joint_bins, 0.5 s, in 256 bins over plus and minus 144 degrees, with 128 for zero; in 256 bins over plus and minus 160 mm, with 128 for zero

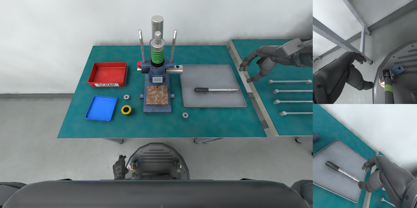R joints 63 84 -32 129 74 -80 43, 441 -345 898, 0 0 -100, 100 1 0, 40, tips 15 19 125, 24 74 126, 6 75 125, -10 40 66, -21 39 60. L joints -26 30 -45 93 -61 -54 115, 102 214 365, 0 0 -100, -92 -39 0, 72, tips 15 -5 125, 24 -91 126, 6 -93 126, -10 -40 66, -22 -39 60. Torso joints 150. Base. Head 0 52. Camera 168 -1 1203, 43 0 -90, 0 -100 0

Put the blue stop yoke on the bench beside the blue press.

128 128 128 128 128 128 128 107 128 128 128 128 128 128 128 128 128 128 128 128 128 128 128 134 118 125 118 126 126 127 84 128 114 126 128 139 128 128 138 127 129 128 127 129 128 127 127 128 128 128 128 128
